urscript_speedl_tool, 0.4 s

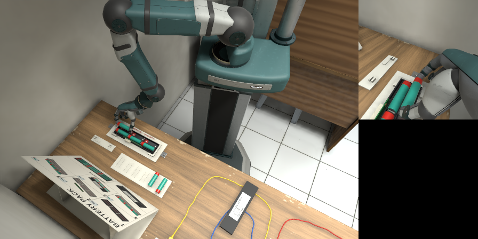R -263 982 627, -25 88 -41, -86 0 50, 39, tips 15 9 124, 14 84 125, 7 44 63. Base. Camera 1832, -1 83 55, 100 2 0

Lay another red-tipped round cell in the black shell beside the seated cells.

speedl(in_tool([-0.016, 0.000, 0.029, 0.01, 0.01, 0.02]), a=5)
rq_move(185)
set_thumb([-0.003, -0.039, 0.003])
set_index([-0.004, 0.041, 0.003])
set_middle([0.000, 0.000, 0.002])
set_base([0.000, 0.000, 0.000])
